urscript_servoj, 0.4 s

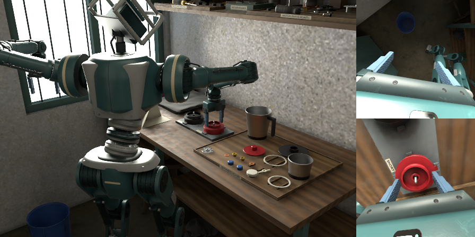R joints 86 51 -110 91 -93 67 -4, 479 -288 62, 0 0 -100, 72 -70 0, 82. L joints 56 131 -56 129 111 -82 13, 196 475 285, -1 0 -100, 17 -99 0, 110. Torso joints 397. Base. Camera -1211 -536 779, 90 23 -38, 24 -97 -3
servoj([1.4971, 0.8819, -1.9199, 1.5908, -1.6293, 1.1665, -0.0708]) # right
rq_move(65) # right
servoj([0.9780, 2.2846, -0.9730, 2.2564, 1.9373, -1.4370, 0.2322]) # left
rq_move(0) # left
set_torso([0.397])
set_base([0.000, 0.000, 0.0000])

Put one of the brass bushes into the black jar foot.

servoj([1.5424, 1.0768, -1.9302, 1.8169, -1.6827, 1.2020, -0.0522]) # right
rq_move(154) # right
set_base([0.000, 0.000, -0.0002])
